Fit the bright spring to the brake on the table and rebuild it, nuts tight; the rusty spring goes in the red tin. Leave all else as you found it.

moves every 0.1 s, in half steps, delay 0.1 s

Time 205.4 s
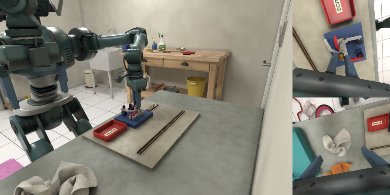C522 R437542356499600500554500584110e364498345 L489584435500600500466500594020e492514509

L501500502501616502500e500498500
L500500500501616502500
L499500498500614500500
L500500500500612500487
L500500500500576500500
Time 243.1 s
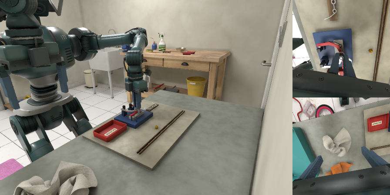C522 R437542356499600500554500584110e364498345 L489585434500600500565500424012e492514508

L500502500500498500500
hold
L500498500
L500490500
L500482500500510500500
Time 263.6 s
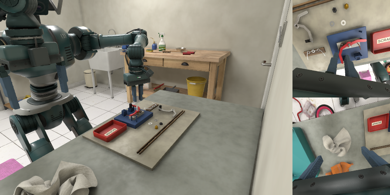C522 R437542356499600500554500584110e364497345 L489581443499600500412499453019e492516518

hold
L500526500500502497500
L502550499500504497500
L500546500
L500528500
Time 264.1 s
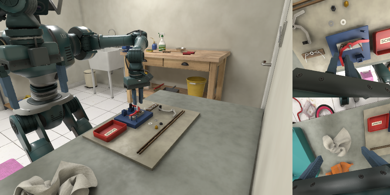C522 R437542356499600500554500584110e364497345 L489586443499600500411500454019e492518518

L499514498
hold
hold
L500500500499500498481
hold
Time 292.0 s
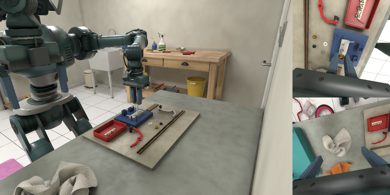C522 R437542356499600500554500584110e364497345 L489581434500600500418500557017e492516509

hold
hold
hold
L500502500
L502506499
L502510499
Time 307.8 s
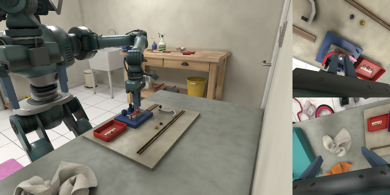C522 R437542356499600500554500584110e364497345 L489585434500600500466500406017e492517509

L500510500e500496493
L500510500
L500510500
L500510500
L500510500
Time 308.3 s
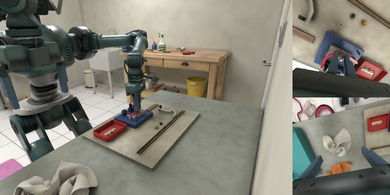C522 R437542356499600500554500584110e364497345 L489588434500600500467500406017e492517508

L500508500
L500504500
hold
hold
L500502500502500499510
hold
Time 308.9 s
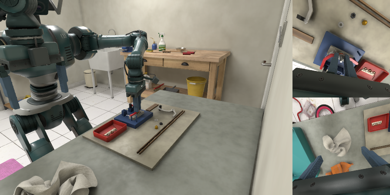C522 R437542356500600500554500584110e364497345 L489589434500600500467500406017e492518508

hold
hold
hold
hold
L500474500
L507448502501498502493
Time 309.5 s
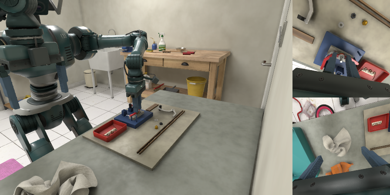C522 R437542356499600500554500584110e364497345 L489589434500600500467500406027e492517508

L539448518501494504500
L577468534503490508500
L601496546505486509500
L607520551505486506500
L601542549505486506500
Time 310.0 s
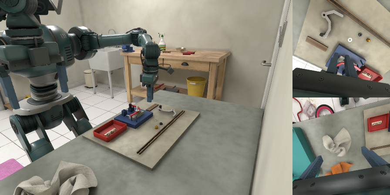C522 R438542356499600500554500584110e364497345 L507581442495600503475501403019e492515513

L587556541505486506500
L559554528505486506500
L532542516506486505500
L512524506
hold
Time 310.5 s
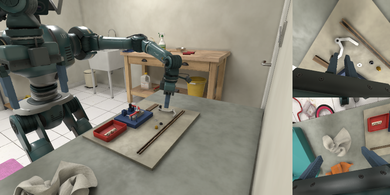C522 R437542356499600500554500584110e364497345 L524593450488599506487505401019e492522510

hold
hold
L500514500
L500526500
L500530500
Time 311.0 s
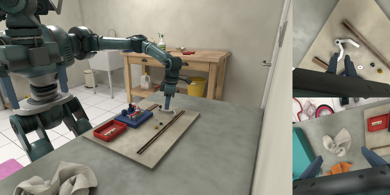C522 R437542356500600500554500584110e364497345 L524595450488599507487505401019e492523510

L502524499
L500514500
hold
hold
L500498500500498500481
hold
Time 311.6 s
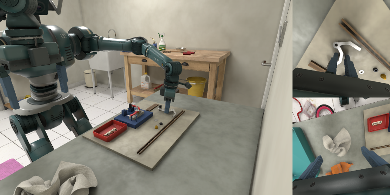C522 R437542356499600500554500584110e364497345 L524599450488599507487505401019e492526509

hold
hold
hold
hold
L500486500
L499468498
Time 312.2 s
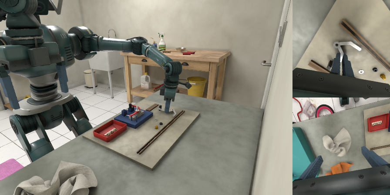C522 R437542356499600500554500584110e364497345 L524599450488599507488505401007e492526509

L485444491498500497500
L465430484496500495500
L441432472498500494500
L421446463498500494500e499462506
L406462456498500494500
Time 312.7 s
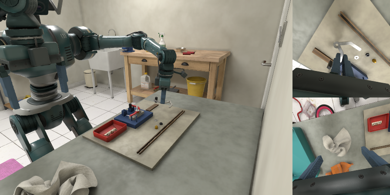C522 R437542356499600500554500584110e364497345 L516585447492600504488504401007e492518513

L400474456498500497500
L401486453496500495500
L403494453496500495500
L414504460496500495500
L433512468498500494500
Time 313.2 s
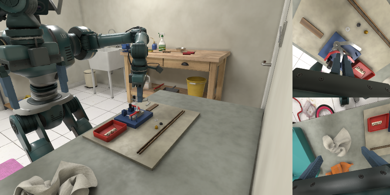C522 R437542356499600500554500584110e364497345 L490578435498600502488501401007e492513508

L464518482
L489516496
L500510500
hold
hold
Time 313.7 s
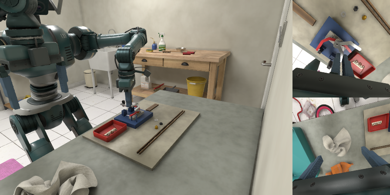C522 R438542356499600500554500584110e364497345 L481582430500600501488501401007e491514504

hold
L501502502
L500506503498498501500
L498508501
L500508500
L500510500
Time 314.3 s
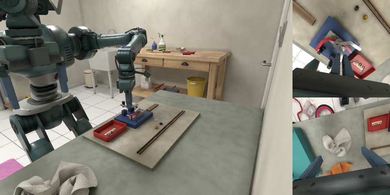C522 R437542356499600500554500584110e364497345 L481583431500600500489500401007e492515504

L500510500
L500510500
L500510500
L500512500
L500512500
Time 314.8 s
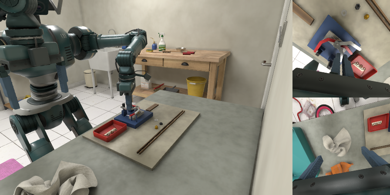C522 R437542356499600500554500584110e364497345 L480585431500600500489500401007e492516504

L500510500
L500510500
L500508500
hold
hold
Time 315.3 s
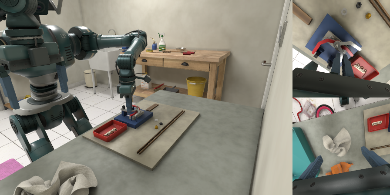C522 R437542356500600500554500584110e364497345 L480588431500600500489500401007e492517504

L500502500
L500502500500500500512
hold
L500500500
hold
hold
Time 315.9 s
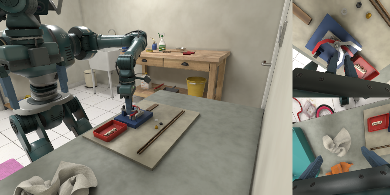C522 R437542356499600500554500584110e364497345 L480588431499600500489500401019e492517504

hold
L500490500
L506478501500502500507
L526456500500506500500
L552444503500512500500e499470516
L585470505500514500500e500484513
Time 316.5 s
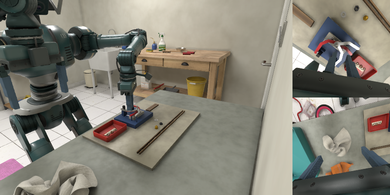C522 R437542356499600500554500584110e364497345 L483583431500600500487500401026e492515505

L606514507500514500500
L599556507500516500500
L578578506500516500500
L548572503499514498500
L526552500500514497500
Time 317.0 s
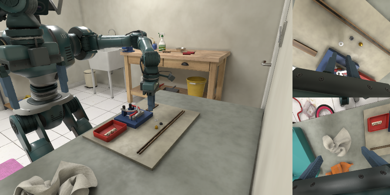C522 R438542356499600500554500584110e364497345 L505586432499600500474500403026e492519505

L510528500
L502510499
hold
hold
L499514498
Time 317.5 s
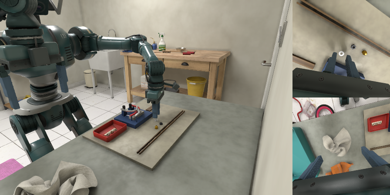C522 R437542356499600500554500584110e364497345 L510596432500600500467500406026e492523503

L499528498500502500500
L499528498
L500520500
L500512500
hold
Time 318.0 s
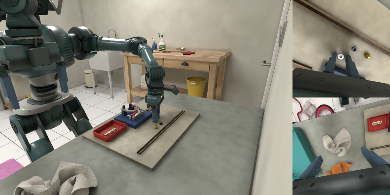C522 R437542356499600500554500584110e364497345 L510601432500600500466500406026e491525502

L500502500500500500483
hold
hold
hold
hold
L501502502500498500493
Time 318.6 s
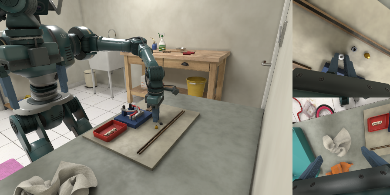C522 R437542356499600500554500584110e364497345 L510601432500600500466500406016e491525502

hold
L501502502500500500500
hold
L500500500
L500488500
L497468500
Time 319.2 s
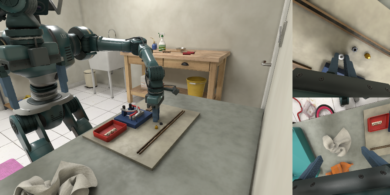C522 R437542356499600500554500584110e364497345 L510601432500600500467500406016e491525502

L490436500
L476414501
L448414505
L421432508
L413464509e499470516
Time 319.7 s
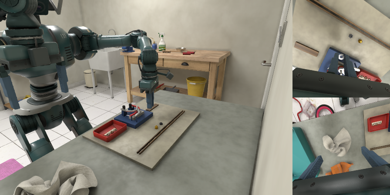C522 R437542356499600500554500584110e364497345 L502582433501600500467500406016e492517506

L425494507
L456512506
L486516501
L499510498
L500504500
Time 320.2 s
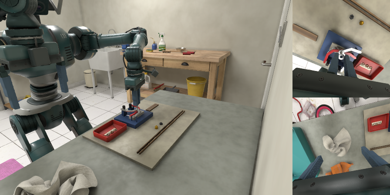C522 R438542356499600500554500584110e364497345 L489582434500600500467500406016e492514509

hold
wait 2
L502504499
L502508499
L502510499
L500510500
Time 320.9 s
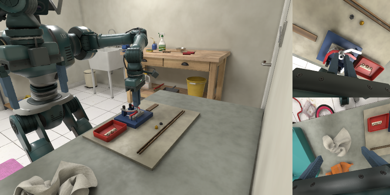C522 R437542356499600500554500584110e364497345 L489583434500600500467500406016e492514509

L500510500
L500510500
L500510500
L500510500
L500510500
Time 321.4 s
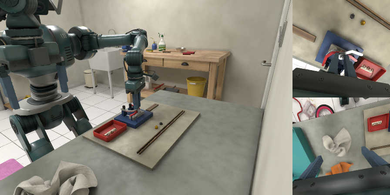C522 R437542356499600500554500584110e364497345 L489586434500600500467500406016e492516508

L500510500
hold
hold
L500502500500500500510
hold
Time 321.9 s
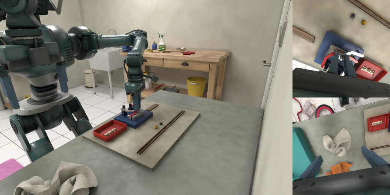C522 R437542356500600500554500584110e364497345 L489587434500600500467500406016e492517508

hold
hold
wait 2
L499482498
L505462496500496500497
L533458484500470500500
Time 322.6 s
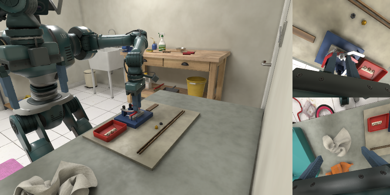C522 R437542356499600500554500584110e364497345 L489586434500600500467500406026e492516508

L565472473500444500500
L580502463500434500500
L586530461500432500500
L577550466500432500500
L560560474502430499500
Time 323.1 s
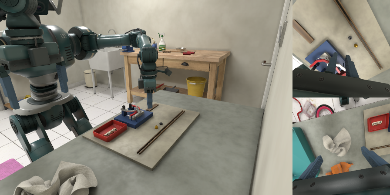C522 R437542356499600500554500584110e364497345 L505583427500600500514500401022e491516500

L538554484500430497500
L518540491499436498500
L508520497499462498500
hold
L500500500500498500500
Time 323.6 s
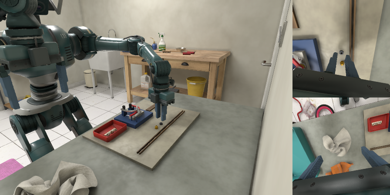C522 R437542356499600500554500584110e364497345 L515594422500600500565500424022e489523492

L500500500
hold
L500504500
L501516502
L501530502
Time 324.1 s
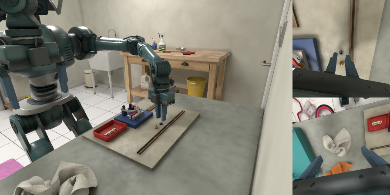C522 R437542356499600500554500584110e364497345 L515595422500600500565500424022e489524492

L500532500
L500528500
L500516500
hold
L500502500502500499485
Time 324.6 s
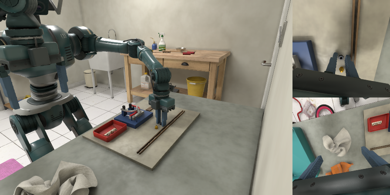C522 R437542356499600500554500584110e364497345 L515601423500600500565500424022e488527491

hold
hold
hold
hold
hold
L498488501
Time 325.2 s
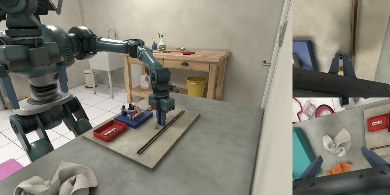C522 R437542356499600500554500584110e364497345 L515601423500600500565500424012e488527490

L498470501500498500500
L494442502500488500500e505462514
L480424507500476500500e508450524
L458422517500470500500e509448541
L438432528500470500500
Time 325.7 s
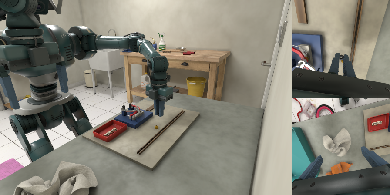C522 R438542356500600500554500584110e364496345 L512588424501600500574500433012e490520494

L421452535501470502500
L415470538500470503500
L423494534500470503500
L440510526501470502500
L465518514501482502500
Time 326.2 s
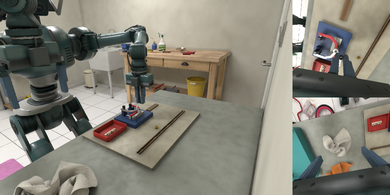C522 R437542356499600500554500584110e364497345 L493579433500600500589500454012e491511507

L488516504500494500500
L500510500
L502504499
hold
hold
hold
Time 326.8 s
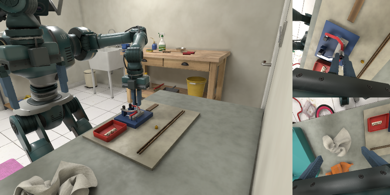C522 R437542356499600500554500584110e364497345 L489582434500600500592500462012e492512508

L500504500
L500508500
L500510500
L500508500
L500510500
L500514500
